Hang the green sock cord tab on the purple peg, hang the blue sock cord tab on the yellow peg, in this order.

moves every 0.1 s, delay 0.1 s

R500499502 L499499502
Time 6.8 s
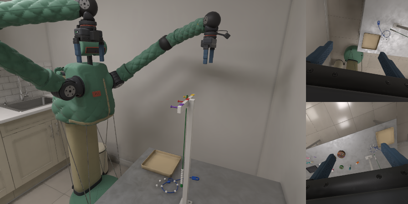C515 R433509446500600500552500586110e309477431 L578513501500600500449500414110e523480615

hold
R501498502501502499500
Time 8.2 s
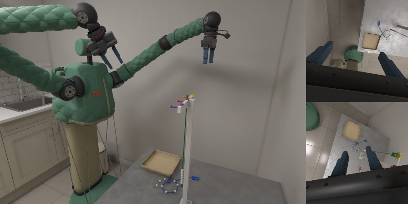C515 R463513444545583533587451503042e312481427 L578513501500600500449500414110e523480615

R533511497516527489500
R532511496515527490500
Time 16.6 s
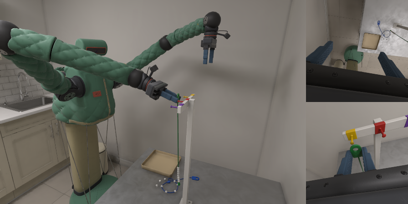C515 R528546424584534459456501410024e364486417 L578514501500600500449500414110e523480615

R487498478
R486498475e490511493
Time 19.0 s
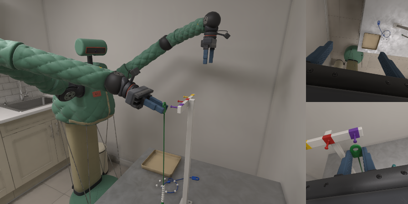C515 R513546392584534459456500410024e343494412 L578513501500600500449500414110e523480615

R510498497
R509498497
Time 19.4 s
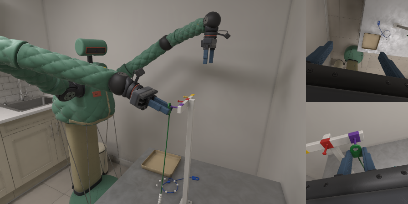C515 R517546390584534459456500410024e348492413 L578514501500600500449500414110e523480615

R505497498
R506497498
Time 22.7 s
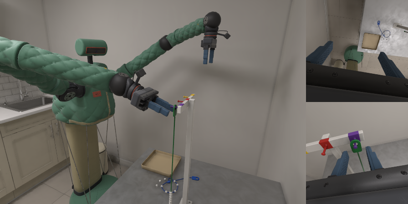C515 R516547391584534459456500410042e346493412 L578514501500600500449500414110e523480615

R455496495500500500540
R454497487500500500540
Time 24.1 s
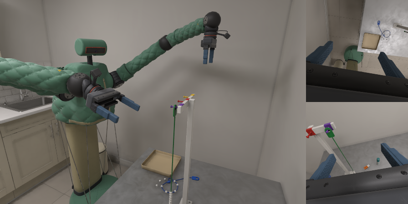C515 R483546381585534459456500410110e311504414 L578514501500600500449500414110e523480615

L497514496500487500460
L496524493500479500468
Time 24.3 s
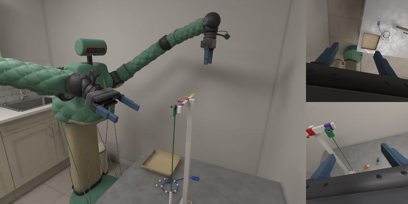C515 R483546381585534459456500410110e311504414 L577515500500600500452500412074e523480615

L494533489500473500500e501508482
L493538486499469500500e501508480
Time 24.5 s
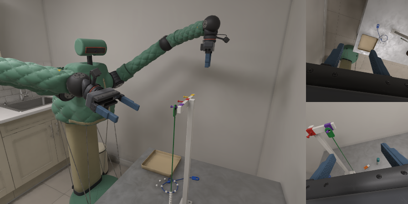C515 R483546381585534459456500410110e311504414 L577520498500600501466501406051e524481614

L492541485499467499500e501510479
L492541486500467500500e502512477
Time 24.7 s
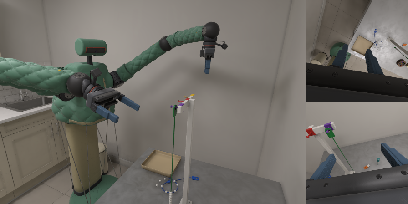C515 R483546381585534459456500410110e311504414 L575529495500600500489500401042e524481612

L492542486500467500500e501512475
L493541486499467500500e501512474
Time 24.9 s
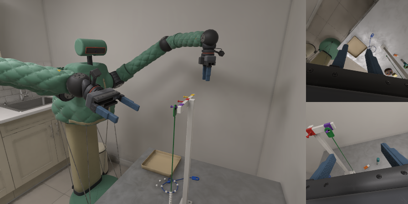C515 R483546381585534459456500410110e311504414 L574538491500600500514501401042e524482609

L493542486499467500500e502515473
L492542485500467500500e508525474
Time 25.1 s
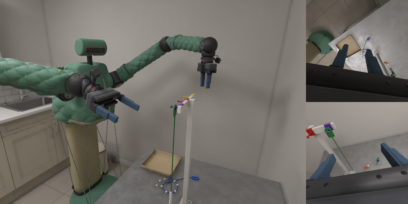C515 R483546381585534459456500410110e311504414 L573547488500600500537500407042e524483606

L492542485500468500500e509528474
L492543485499467500500e505524473
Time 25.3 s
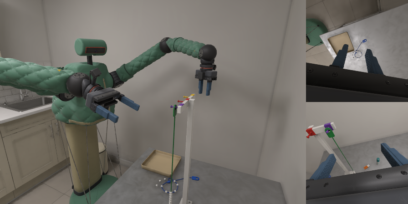C515 R483546381585534459456500410110e311504414 L571557484500600500559500419042e525486603

L492541485499467499500e506527474
L491542485500466499500e507530472
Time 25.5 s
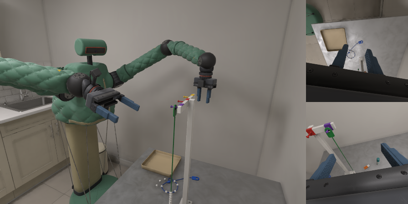C515 R483546381585534459456500410110e311504414 L570566480500600500577500436042e526490599

L493541486500467500500e507532472
L493541485499468500500e506533473
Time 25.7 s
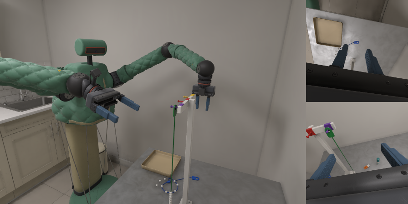C515 R483546381585534459456500410110e311504414 L568576476500600501591500458042e527495596

L492543485499467500500e503531470
L492542485499467500500e502531470
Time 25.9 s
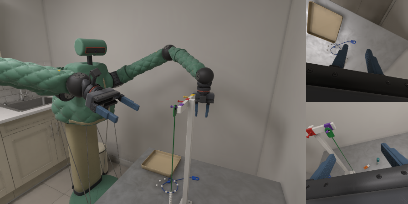C515 R483546381585534459456500410110e311504414 L567585473500600500598500481042e529500592

L492541485500467500500e503536471
L492541485500468500500e500534470
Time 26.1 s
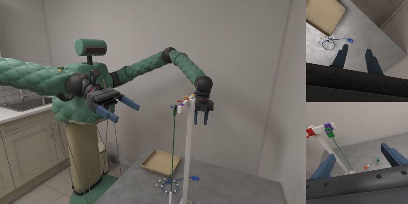C515 R483546381585534459456500410110e311504414 L565595469500600500600500506042e529504588

L492541485500467499500e499535470
L493542485500467499500e500540471
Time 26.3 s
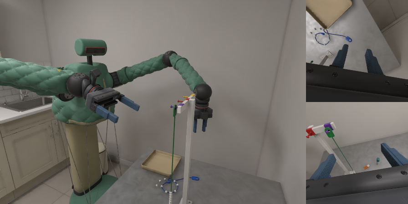C515 R483546381585534459456500410110e311504414 L564604465499600500596501529042e530510583

L493541486499468500500
R500498502 L492541485499467500500e496538471
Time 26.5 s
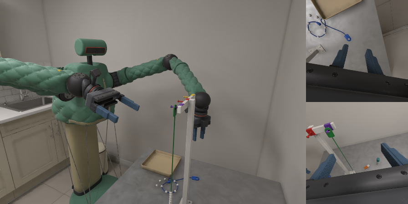C515 R483546381585534459456500410110e311504414 L562614462500600501585500553042e530517579

L492541485500467499500e496544471
L492543485500468499500e493543470
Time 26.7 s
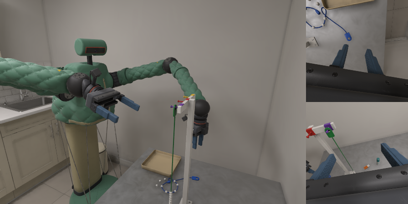C515 R483546381585534459456500410110e311504414 L561623458499600500570500572042e530522574

L493541485499470500500e492542472
L493536487499475500500e494544477
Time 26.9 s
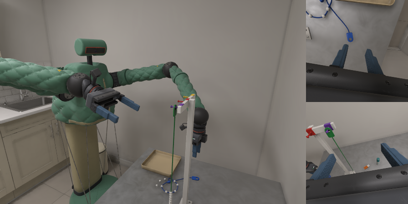C515 R483546381585534459456500410110e311504414 L559633454500600501551500586042e529529570

L494528490500482499500e492538478
L496519494500489499500
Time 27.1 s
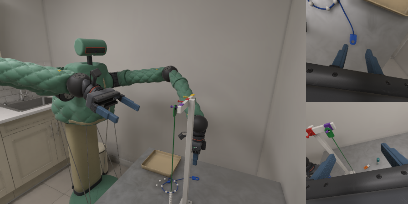C515 R483546380585534459456500410110e311504414 L558641451499600500533500595042e529537566

L497509497
L499503500499499500500
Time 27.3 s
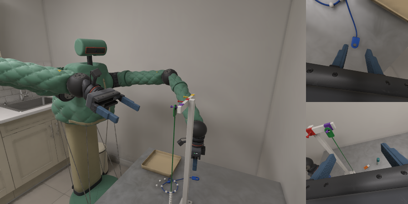C515 R483546380585534459456500410110e311504414 L557646449500600501524499597042e528540564

hold
L500499502500500500500
